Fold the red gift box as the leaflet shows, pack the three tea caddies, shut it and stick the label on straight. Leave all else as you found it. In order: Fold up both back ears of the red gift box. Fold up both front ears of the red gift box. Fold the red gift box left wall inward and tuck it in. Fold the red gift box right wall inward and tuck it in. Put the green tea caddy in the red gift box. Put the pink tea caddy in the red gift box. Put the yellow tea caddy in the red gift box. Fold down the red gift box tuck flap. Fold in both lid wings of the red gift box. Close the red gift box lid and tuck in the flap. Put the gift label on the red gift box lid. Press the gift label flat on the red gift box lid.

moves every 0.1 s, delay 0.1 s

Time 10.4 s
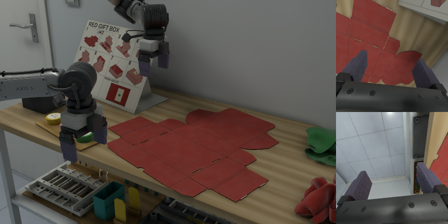C525 R446627469500600500555500583094e365581476 L486610571500600500555500583094e462571649

hold
R500498500 L500498500
R500492500e500492500 L500492500e500492500
R500485500e500484500 L500484500e500484500
R501478500e500479500 L501478500e500479500
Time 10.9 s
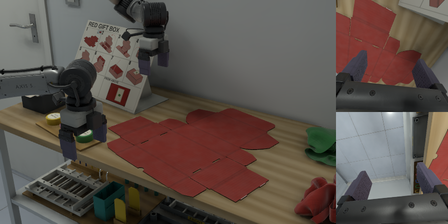C525 R446624469500600500555500583094e365580476 L486608571500600500555500583094e462570649

R500474500e500479499 L500474500e501478500
R500476500e500479499 L500476500e501478500
R500480500e500480500 L500480500e500480500
R500480500e500480500 L500480500e500480500
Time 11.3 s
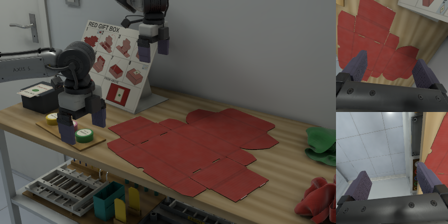C525 R446613469500600500555500583094e365569476 L486596571500600500555500583094e462559649

R500480500e500480500 L500480500e500480500
R500481500e500480500 L501481500e500480500
R500481500e500480500 L500481500e500480500
R500481500e500480500 L499481500e500480500
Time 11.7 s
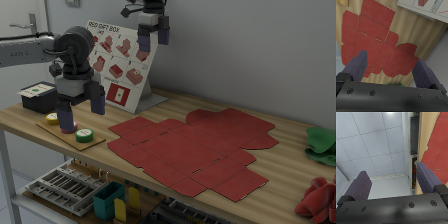C525 R446605469500600500555500583094e365562476 L486589571500600500555500583094e462552649

R500482500e500480501 L500482500e499481500
R500486500e500481502 L500486500e498482500
R500493500e500489501 L500493500e499489500
hold
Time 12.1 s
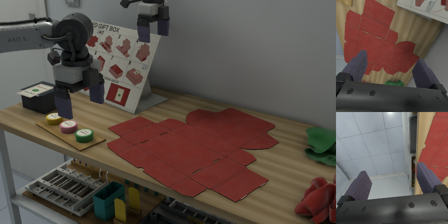C525 R446598469500600500555500583094e365553476 L486582571500600500555500583094e462544649

hold
hold
hold
R487507508500496501460 L478512497500500500460
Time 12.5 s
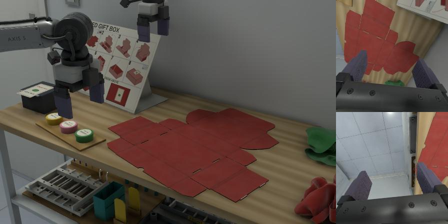C525 R446598469500600500555500583094e365553476 L486582571500600500555500583094e462543649

R473515517500492502460 L455525494500500500460
R465520521500491503460 L443532493500500500460
R468519520500491503500 L447530493500500500460
R471517520501491502460 L449529492500500500460
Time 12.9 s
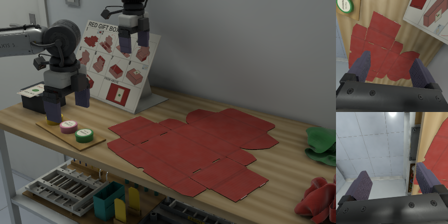C525 R434605477497600500544502590083e354558477 L466594569500600500555500583073e453551650

R468518519501491503460 L446530493500500500460
R467519519500491503460 L446530493500500500460
R469518520500491502460 L448530493500500500460
R469518520500491502460 L447530493500500500460
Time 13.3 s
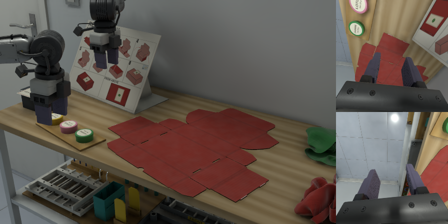C525 R422612485494600499533503594053e345561478 L445605567500600500555500583041e445558649

R469518519500491503460 L447530493500500500463
R469519520500491503461 L447530493
R469518519501491503500 L448529493
R468518519501491503500 L447529493
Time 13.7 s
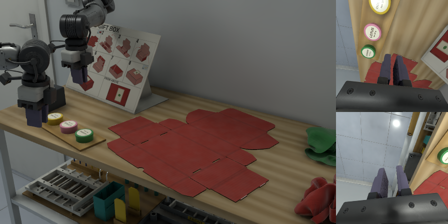C525 R407621495489599499518503598012e333564480 L419620564500600500555500583001e428568645

R471517518500491502500 L451527494e473511490
R482511512500494501500 L469517497
L490506499
L502500499
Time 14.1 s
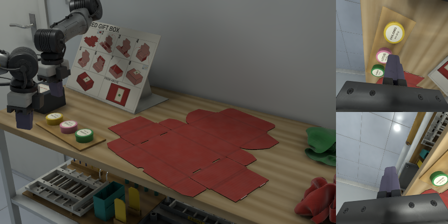C525 R399626500488599498509504600000e327564481 L405628562501600500555500583000e420571642

hold
hold
hold
B502500502
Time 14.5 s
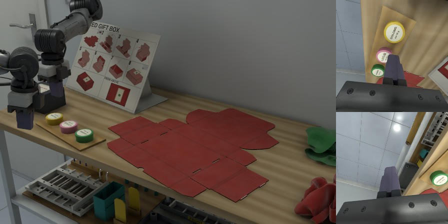C525 R399626500488599498509503599000e327564481 L406628562500600500555500583000e421571642

B507500507
B514500514
B521500522
B529499530
